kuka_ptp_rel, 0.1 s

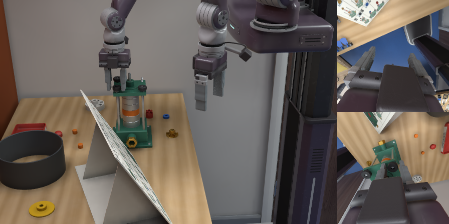R joints -23 59 24 60 0 36 -58, 513 1 220, 0 0 -100, 99 -17 0, 37. L joints 36 20 27 130 1 3 -72, 260 333 314, 0 0 -100, -57 -82 0, 94. Torso joints 931. Base. Camera 466 1516 855, -7 -90 -44, -100 8 -1

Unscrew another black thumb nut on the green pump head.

R: PTP_REL {A1 0.09, A2 0.13, A3 -0.04, A4 -0.11, A5 0.27, A6 -0.01, A7 11.56}
